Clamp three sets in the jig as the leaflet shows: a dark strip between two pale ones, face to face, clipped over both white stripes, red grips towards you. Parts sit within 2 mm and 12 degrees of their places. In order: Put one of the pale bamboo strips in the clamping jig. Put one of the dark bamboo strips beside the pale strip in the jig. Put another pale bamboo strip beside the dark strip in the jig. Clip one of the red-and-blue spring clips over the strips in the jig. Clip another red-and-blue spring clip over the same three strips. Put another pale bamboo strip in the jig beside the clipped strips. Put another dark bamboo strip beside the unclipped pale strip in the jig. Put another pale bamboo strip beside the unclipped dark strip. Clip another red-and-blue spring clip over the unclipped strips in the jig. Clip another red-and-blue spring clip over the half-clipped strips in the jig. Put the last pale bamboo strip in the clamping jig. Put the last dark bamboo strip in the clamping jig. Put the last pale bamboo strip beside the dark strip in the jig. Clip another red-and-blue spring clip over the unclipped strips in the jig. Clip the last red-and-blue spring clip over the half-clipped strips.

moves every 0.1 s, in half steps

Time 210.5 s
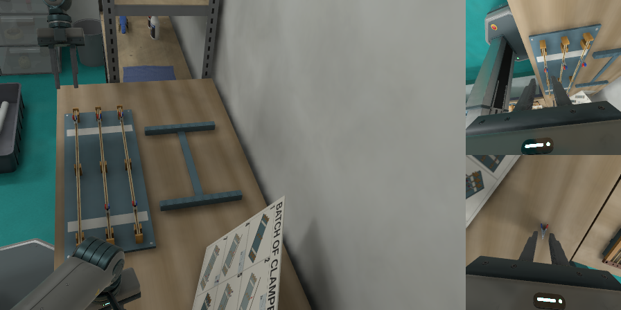C543 R464726345500600500413500451030e432624275 L397694512518576438596500529040e319597580

R498530499500498500500
R499520498
R498512501
hold
hold
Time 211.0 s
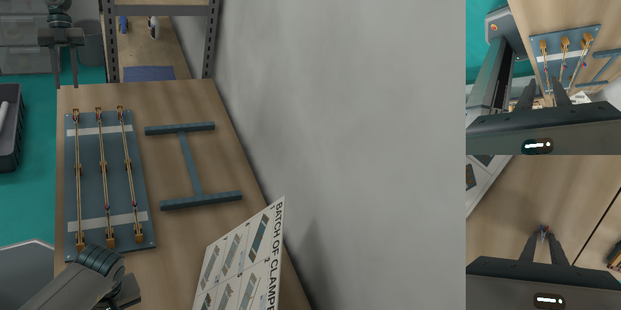C543 R464730345500600500413500450030e430628276 L397694512518576438596500529040e319597580

hold
R499500498500500500478
hold
hold
hold
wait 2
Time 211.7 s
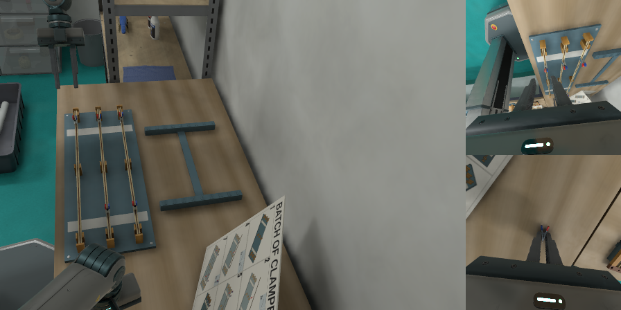C543 R465730345500600500413500450012e430628276 L397694512518576438596500529040e319597580

R498476499500500500490
R498450501500496500500
R505426509500480500500
R511420518500460500500
R517440526500440500500
